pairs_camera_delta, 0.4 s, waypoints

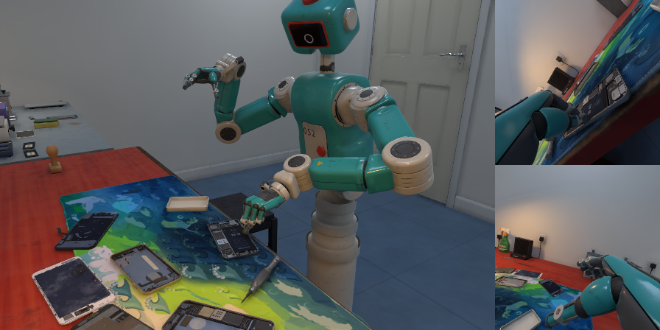R -111 -187 921, -4 82 -57, -86 -32 -40, 63, tips 10 -8 81, 14 69 82, 3 70 83, -8 70 80, -19 69 68. L -3 125 715, -36 93 -1, 68 27 68, 0, tips 6 -35 81, 12 -30 82, 4 -31 45, -7 -28 38, -14 -27 35. Camera 1108, -1 -95 -31

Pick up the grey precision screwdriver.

R: position x=+0 y=+0 z=+0 rotation rx=+0.0 ry=+0.0 rz=+0.1 | L: position x=+0 y=-22 z=-17 rotation rx=-0.9 ry=+2.7 rz=-0.2 thumb thumb_x=+6 thumb_y=-7 thumb_z=-2 index index_x=+1 index_y=+10 index_z=-4 middle middle_x=+0 middle_y=+1 middle_z=-1 ring ring_x=+0 ring_y=+0 ring_z=+0 little little_x=+0 little_y=+0 little_z=+1
